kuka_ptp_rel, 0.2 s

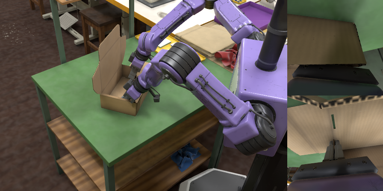R joints 125 39 40 105 -72 -57 75, 562 -215 19, 34 0 -94, 2 100 1, 7. L joints 129 -5 42 101 -83 -56 115, 548 -2 31, 62 9 -78, 4 99 14, 0. Torso joints 595. Base. Camera 226 894 884, 18 -74 -65, -96 -26 3

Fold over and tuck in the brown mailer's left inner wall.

R: GRIP(0.0)
L: PTP_REL {A1 0.30, A2 0.69, A3 0.18, A4 0.39, A5 -0.63, A6 0.64, A7 -0.76}
L: GRIP(0.4)
SET_base({forward 0.0, left 0.0, turn_left 0.06})
